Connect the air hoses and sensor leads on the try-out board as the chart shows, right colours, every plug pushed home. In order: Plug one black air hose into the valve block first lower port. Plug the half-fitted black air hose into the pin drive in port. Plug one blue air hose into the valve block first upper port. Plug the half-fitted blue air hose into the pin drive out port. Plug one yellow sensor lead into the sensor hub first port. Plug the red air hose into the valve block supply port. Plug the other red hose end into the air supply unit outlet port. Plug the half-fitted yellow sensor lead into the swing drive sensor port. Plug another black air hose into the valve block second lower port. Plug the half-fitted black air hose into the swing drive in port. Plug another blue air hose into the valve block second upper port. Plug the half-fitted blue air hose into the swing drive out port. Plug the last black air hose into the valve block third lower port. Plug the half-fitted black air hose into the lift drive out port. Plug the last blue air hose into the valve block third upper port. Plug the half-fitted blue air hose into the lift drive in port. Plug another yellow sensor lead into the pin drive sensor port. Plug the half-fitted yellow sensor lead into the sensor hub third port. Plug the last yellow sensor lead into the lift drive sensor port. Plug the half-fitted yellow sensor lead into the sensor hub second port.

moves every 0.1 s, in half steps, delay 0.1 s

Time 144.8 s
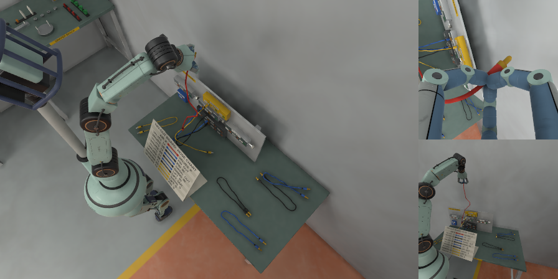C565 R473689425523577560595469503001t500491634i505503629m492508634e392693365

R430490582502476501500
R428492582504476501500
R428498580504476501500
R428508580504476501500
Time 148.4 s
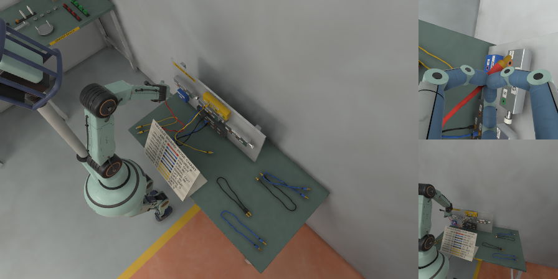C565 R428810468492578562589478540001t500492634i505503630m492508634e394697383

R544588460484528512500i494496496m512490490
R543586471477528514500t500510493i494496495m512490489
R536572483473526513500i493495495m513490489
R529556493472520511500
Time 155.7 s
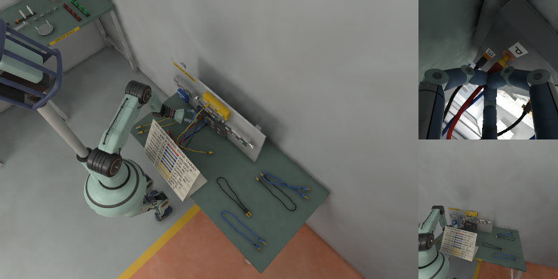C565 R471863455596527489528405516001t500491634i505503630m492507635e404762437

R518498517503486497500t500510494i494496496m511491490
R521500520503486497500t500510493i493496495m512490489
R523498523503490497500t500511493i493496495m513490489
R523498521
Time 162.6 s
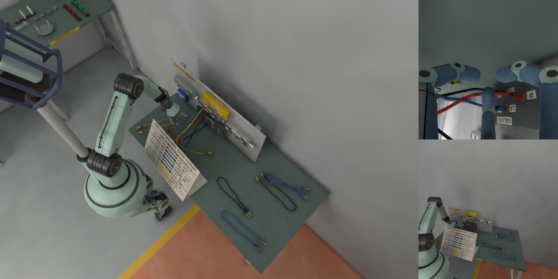C565 R444863453537590479571487569023t500480633i517510633m483510632e403732424

R467500493508490548500
R468500495514494545500
R472502496517498542500
R474502497520500539500
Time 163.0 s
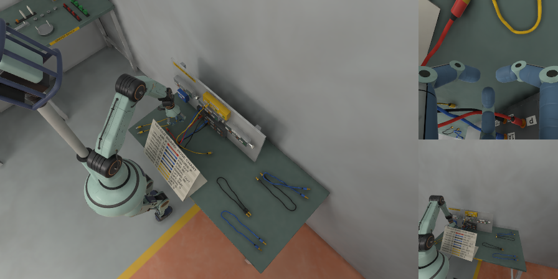C565 R437863452510599487569502572023t500480633i517510633m483510632e409728417

R476500497521502535500
R478500496522506533500
R477500494524506534500
R475500493526506532500
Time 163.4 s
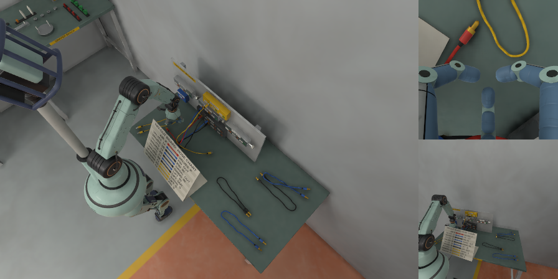C565 R431863452483598505569508572023t500480633i517510633m483510632e414726412

R471498492528506533500
R468498489530502533500
R473502486534496528500
R478510483537492523500
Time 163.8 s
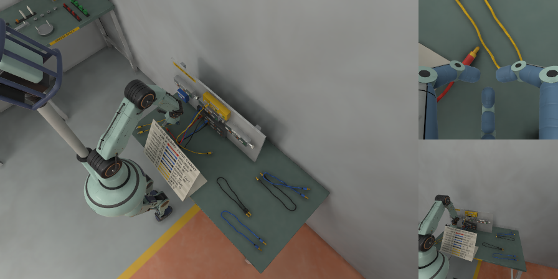C565 R424863451463589526568507573023t500480633i517510633m483510632e421728407

R486522477536488514500
R495532472532484505500
R502536471524484496500
R504534472519486493500
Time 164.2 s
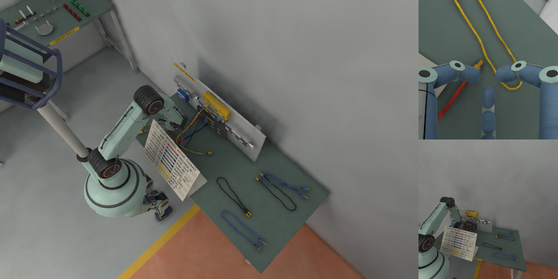C565 R422868446455580540561495579023t500480633i517510633m483510632e430735404

R502528478512488493500
R502520484508492494500
R501510490505496497500
hold
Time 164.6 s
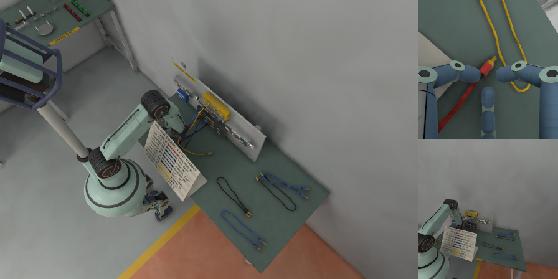C565 R423873442456579543554485583023t500480633i517510633m483510632e434738403

R500500500
hold
hold
hold
R496504507497500497500
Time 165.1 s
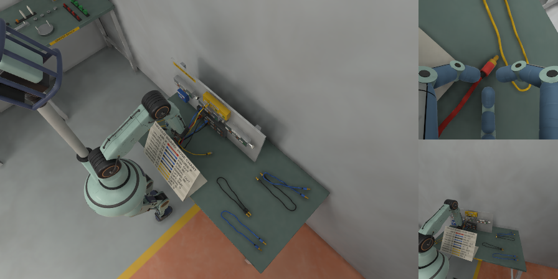C565 R423873442456578543554485583023t500480633i517510633m483510632e434739403

R492510512493500496500
R495514511495500496500
R499516504
R501518498
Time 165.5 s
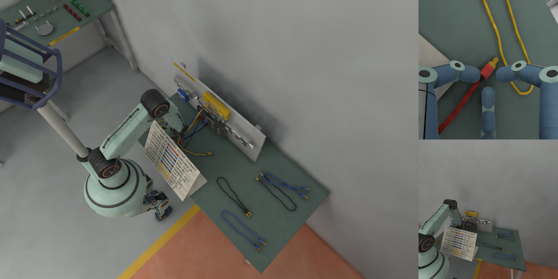C565 R422875444457581541554486583023t500480633i517510633m483510632e433740406

R499518498
R498510499
hold
hold
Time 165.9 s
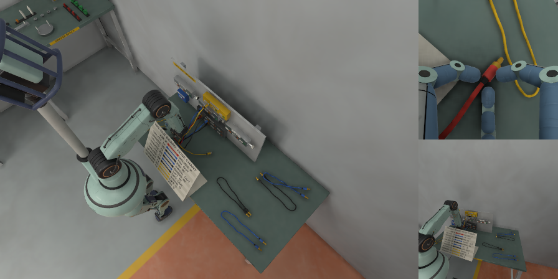C565 R422878443457581541554486583023t500480633i517510633m483510632e433742406

hold
hold
R500504500
R500506500t500505500i495498500m504498500
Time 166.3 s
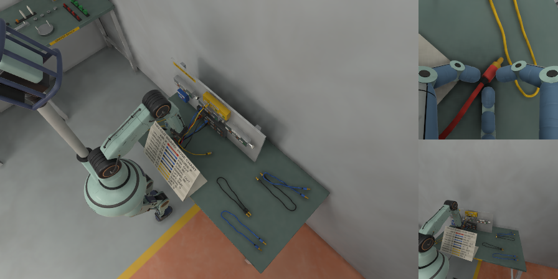C565 R422878443457581541554486583023t500480633i517510633m483510632e434742407

hold
Rt500505500i495497500m503498501
Rt500504500i496497500m503497501
Rt500504500i496497500m504497500
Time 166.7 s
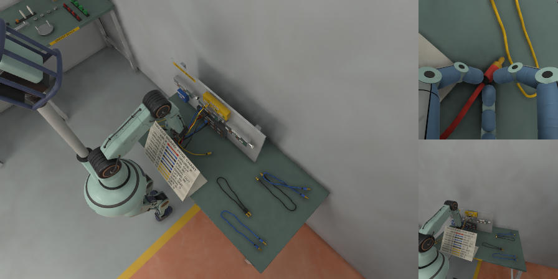C565 R422879443457581541554486583013t500485632i512507633m487508633e434742407

Rt500504500i495497500m504497500
Rt500499500i500500499m505497500
Rt500501499i498499498m502499498
Rt500503497i496498496m504498496
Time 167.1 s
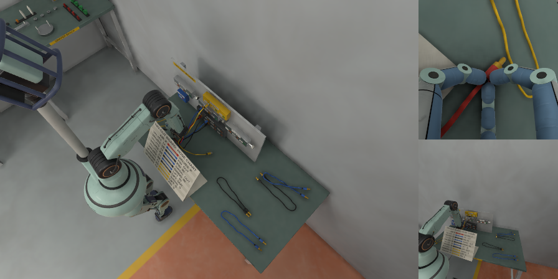C565 R422879443457581541554486583007t500487633i510505633m491506633e434742407

Rt500505497i494497497m504497496
hold
R500498500
R500494500
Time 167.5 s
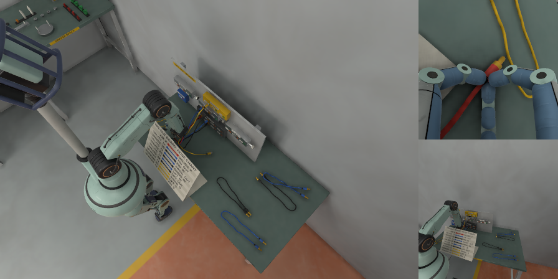C565 R422879443457581541554486583006t500488633i508505631m490506633e434742407

R500486500m505497496
R502480501
R502474501
R502472501
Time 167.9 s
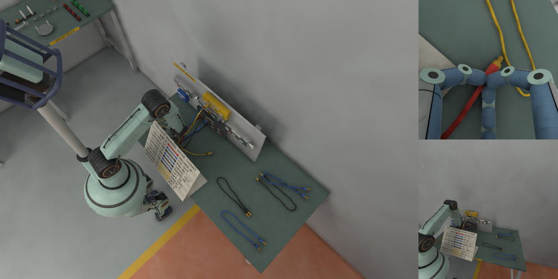C565 R422875443457581541554486583003t500489632i505503630m491506633e432739405

R501480502
hold
hold
hold
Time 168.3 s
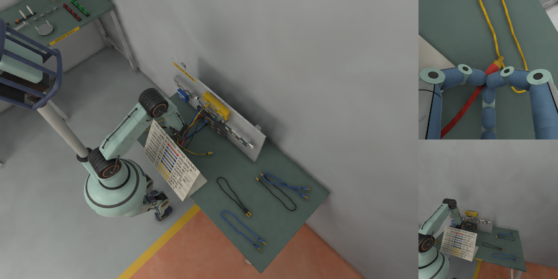C565 R422872444457581541554486583003t500489632i505503630m491506633e431737405

R497488518504506501500t500505497i497498498m507495495
R491474539506512502500t500506497
R488460559508520500500i496497497
R484452572508526502500m508494494
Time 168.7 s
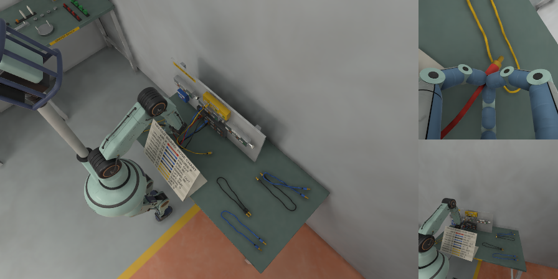C565 R421868450460579546559484579002t500489632i505503630m491506633e427733406

R484444581507530504500t500506496i495497497m509494493
R483444583503532505500t500507495i494497496m510493492
R484456574492530508500t500508494i493496495m511493491
R484470564480526511500t500507495i494497496m510493492
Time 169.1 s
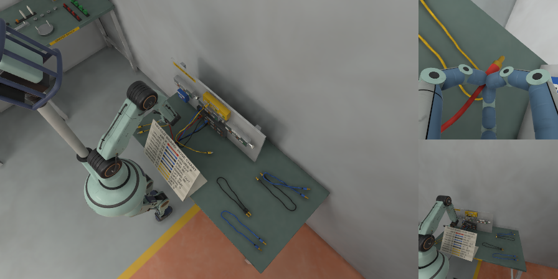C565 R417856469470578555577487562002t500489633i504503630m491507633e416725410

R494484546475520510500t500508495i494496496m511492492
R500498529472516505500i495497496m510493492
R507504519471514498500t500506496i496498498m508494494
R512508516472512494500t500507496
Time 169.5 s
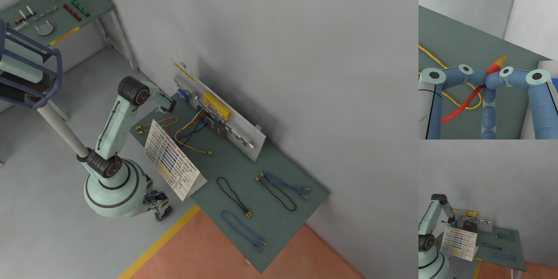C565 R417855476472585544585500553001t500490633i504502630m491507633e411724413

R515510513473512493500
R516510509474512489500i496497497
R515510506475512485500i495497497m509493493
R515510506476510483500t500507495
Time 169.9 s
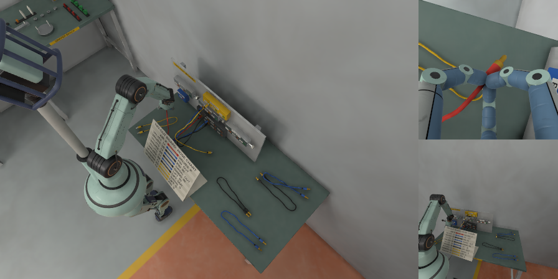C565 R421857478484595527589503545001t500490633i504503630m491507634e407726417

R513512504478510482500t500508495i494496496m510492492
R514512502479510480500t500509494i493495495m512492491
R514512502480510476500i492495494m512491489
R513512499481510472500
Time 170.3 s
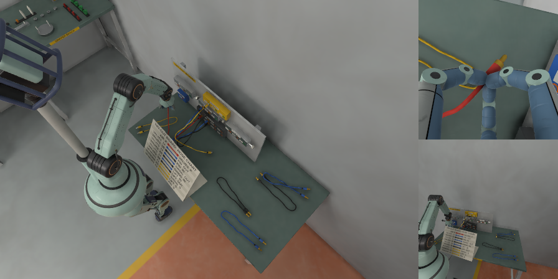C565 R424859478497599514592498539001t500490633i504503630m491507634e403728421

R513512499483510470500t500510493m512491489
R516514496484510469500
R518514497483510462500
R518512497486510459500
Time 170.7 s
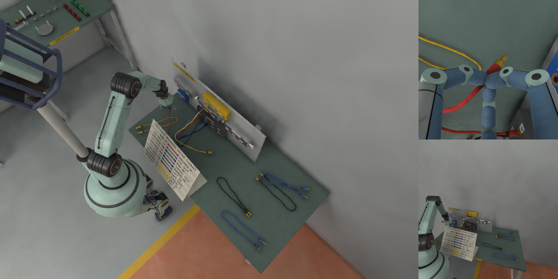C565 R428863478523597500592479533001t500490633i504503630m491507634e398732427

R519512497490510454500
R521510500493508450500
R520506501498508448500
R520504503503506445500
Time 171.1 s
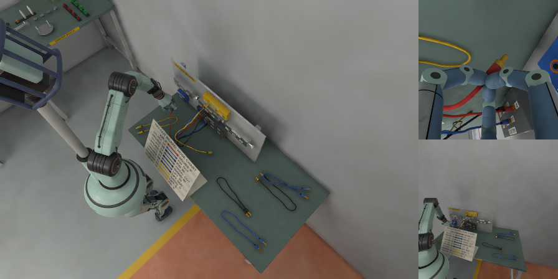C565 R432864477550586493584454530001t500490633i504503630m491507634e391739433

R517502507507502444500
R511500511513498445500
R506498514516496450500
R502498515517494455500
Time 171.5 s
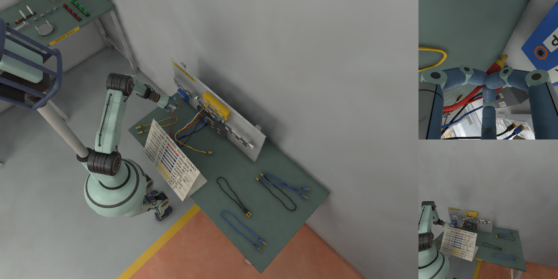C565 R436864480579561498560424524001t500490633i504503630m491507634e384750440

R496498513517492461500
R492498512517492467500
R493498511515492477500
R493498511511492482500t500508494i494496495m511492491
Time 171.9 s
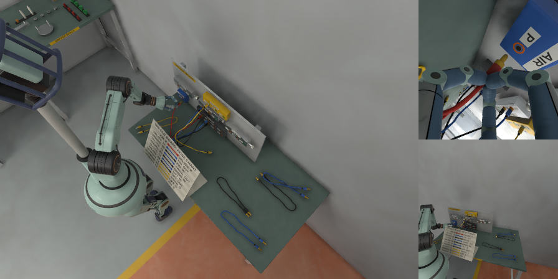C565 R436863483592538509537408516001t500490633i504503630m491507634e379759443

R494498507508494488500t500507495i495497497m509493492
R495500505505496491500
hold
hold
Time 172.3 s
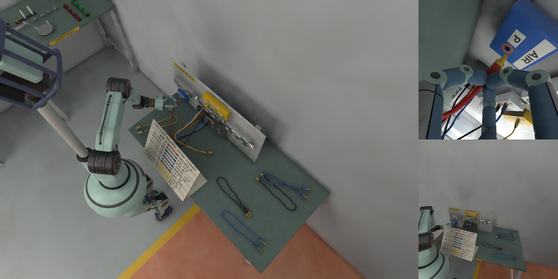C565 R435862485594530514528405512001t500490633i504503630m491507634e378762444

hold
R505500504499510504500
R508502508500520508500
R509504513500524508500
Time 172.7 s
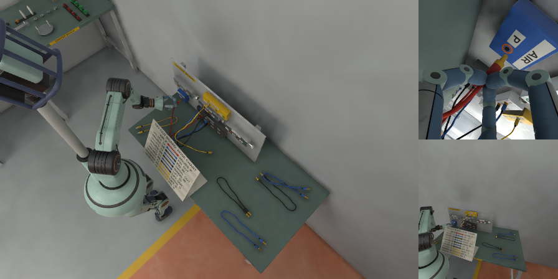C565 R436862486594532507532406510001t500490633i504503630m491507634e378762444

R509504511498522508500
R506502508498514506500
hold
hold
